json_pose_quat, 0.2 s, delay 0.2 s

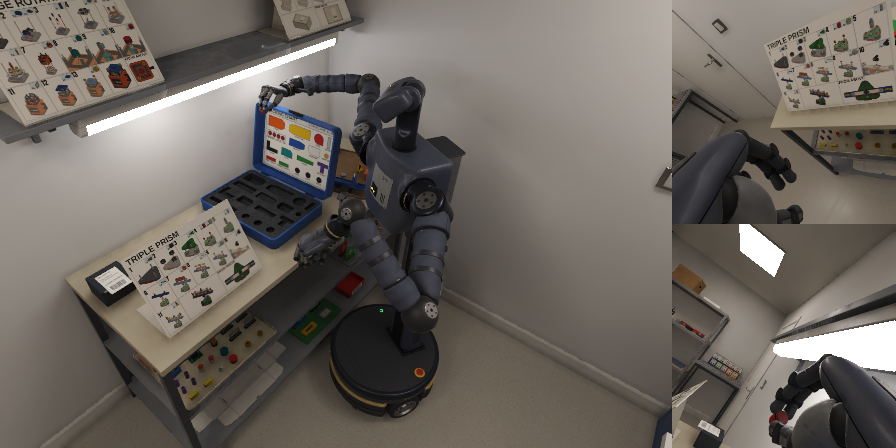R 363 -561 452, 68 43 -60, 54 27 80, 6, tips 15 37 123, 23 57 125, 6 59 125, -10 43 56, -22 42 51. L 437 203 326, -1 0 -100, -94 34 1, 21, tips 15 -29 125, 24 -65 125, 7 -65 125, -10 -41 66, -21 -39 60. Base. Camera 725 1025 1192, -31 -71 -64, -92 38 2
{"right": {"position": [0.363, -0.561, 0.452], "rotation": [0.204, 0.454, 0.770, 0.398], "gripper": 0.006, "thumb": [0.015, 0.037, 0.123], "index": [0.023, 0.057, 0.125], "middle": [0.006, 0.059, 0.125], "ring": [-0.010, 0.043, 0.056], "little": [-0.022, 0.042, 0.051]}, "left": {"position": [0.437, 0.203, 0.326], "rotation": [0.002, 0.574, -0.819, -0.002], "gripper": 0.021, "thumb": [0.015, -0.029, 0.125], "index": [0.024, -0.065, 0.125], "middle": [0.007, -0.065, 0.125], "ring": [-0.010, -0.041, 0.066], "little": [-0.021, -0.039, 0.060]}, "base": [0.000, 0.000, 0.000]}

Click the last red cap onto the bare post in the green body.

{"right": {"rotation": [0.204, 0.455, 0.771, 0.397], "gripper": 0.000, "thumb": [0.017, 0.058, 0.114], "index": [0.021, 0.045, 0.120], "middle": [0.006, 0.047, 0.119], "ring": [-0.011, 0.042, 0.056]}, "left": {"gripper": 0.022, "thumb": [0.015, -0.028, 0.125], "index": [0.024, -0.066, 0.126], "little": [-0.022, -0.039, 0.059]}, "base": [0.000, 0.000, 0.236]}
